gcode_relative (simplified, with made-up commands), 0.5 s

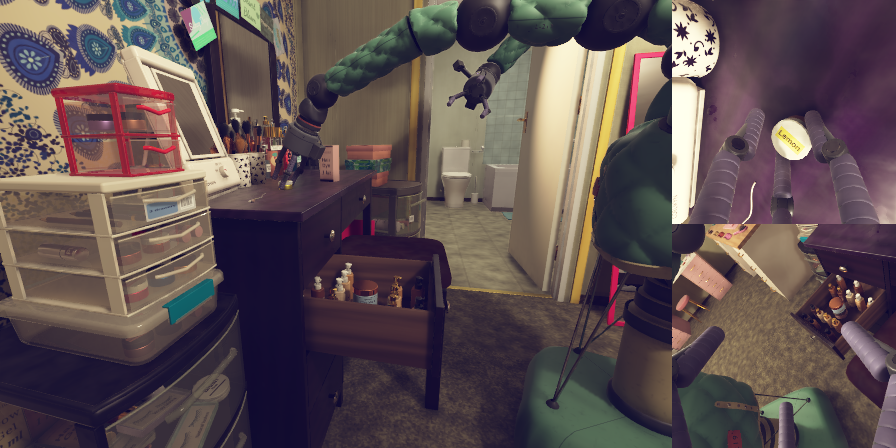R 494 -45 532, -2 91 -41, 100 -2 -9, 102. L 849 353 330, 49 11 -87, -24 -94 -25, 41. Camera 234 964 423, 57 -78 -24, -81 -59 -2

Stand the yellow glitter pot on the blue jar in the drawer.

T1 G91 G1 X0.0 Y0.0 Z0.0 A0.0 B0.0 C0.0 S102.0
T2 G91 G1 X-5.7 Y-0.7 Z15.9 A0.0 B0.0 C0.0 S32.2
